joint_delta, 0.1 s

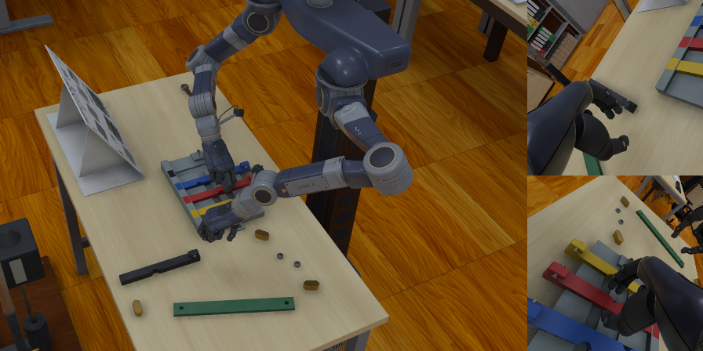R joints 43 39 -97 107 57 -66 -28, 310 29 906, -3 0 -100, 1 100 0, 35, tips 14 22 124, 24 71 125, 7 71 126, -10 40 66, -22 39 59. L joints 75 92 -119 111 73 -26 12, 430 259 957, -1 0 -100, -86 51 1, 34, tips 15 -22 124, 24 -71 125, 6 -71 125, -10 -40 66, -21 -39 60. Torso joints 664. Base. Camera 927 1320 2307, -36 -62 -69, -89 46 5

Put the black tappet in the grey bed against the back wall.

R535525520537522472511500t500500500i500499500m500500500r500500500l501501499 L454481529414724479204501t500501500i500500500m501500500r500500500l500500500 T497 B500500500
